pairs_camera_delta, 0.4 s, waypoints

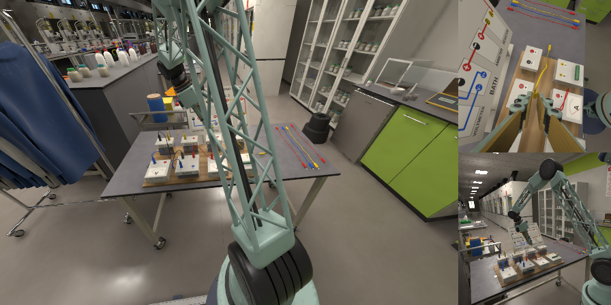R -115 -144 873, 42 69 60, 23 56 -80, 12. Base. Camera 645, 0 -78 -63

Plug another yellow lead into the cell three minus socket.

position x=-28 y=-7 z=+46 rotation rx=+4.9 ry=+6.7 rz=-0.8 grip=-12 | base forward=+0 left=+0 turn_left=+0.0
